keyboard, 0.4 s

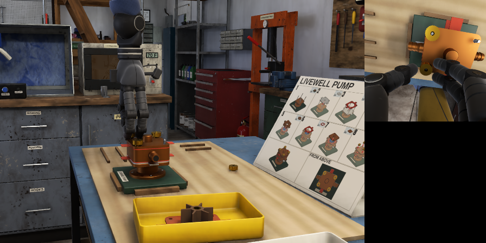R -130 196 1062, 0 100 0, 39 0 -92, 27, tips 0 -25 176, 15 24 177, -15 25 177. Base. Camera 331, 0 16 99, 100 -1 0

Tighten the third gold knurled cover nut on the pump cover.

> a1 q42 x1
